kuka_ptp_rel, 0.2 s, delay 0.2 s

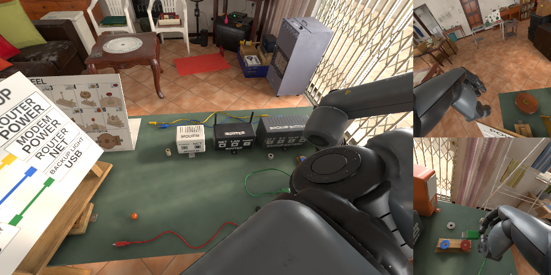R joints 45 144 -93 137 -110 68 -16, 143 -527 125, 15 -16 -98, -80 -60 -3, 0, tips 16 38 108, 24 52 109, 6 43 70, -13 41 62. L joints 117 108 -79 103 -99 111 -85, 458 403 498, 26 -13 -96, -18 -98 9, 30, tips 17 -23 123, 26 -70 124, 6 -70 124, -15 -70 121. Torso joints 662. Base. Head -35 50. Camera 112 -43 612, 53 -37 -77, -57 -82 0

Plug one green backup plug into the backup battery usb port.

R: PTP_REL {A1 -0.52, A2 -8.00, A3 -0.95, A4 -6.33, A5 0.75, A6 -0.35, A7 3.20}
R: GRIP(0.1)
R: SET_ring({ring_x 0.0, ring_y 0.0, ring_z 0.9})
L: PTP_REL {A1 -0.03, A2 0.17, A3 -0.02, A4 0.00, A5 0.01, A6 -0.09, A7 -0.13}
L: GRIP(30.6)
